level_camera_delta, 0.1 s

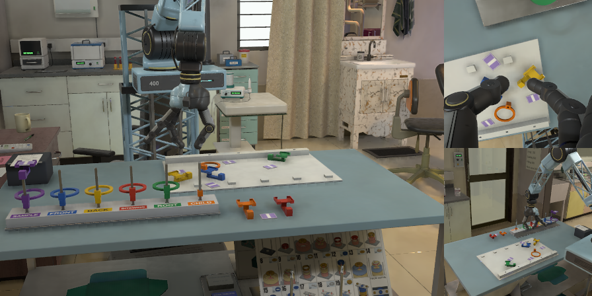R -100 380 1435, -4 100 0, -99 -4 11, 27, tips 0 -26 176, 30 120 161, 0 24 178, -30 122 159. Base. Camera 524, 0 27 96, 100 1 0

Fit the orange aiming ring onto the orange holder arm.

R515518559501511500501t500500500i500504496m500500500r500504497
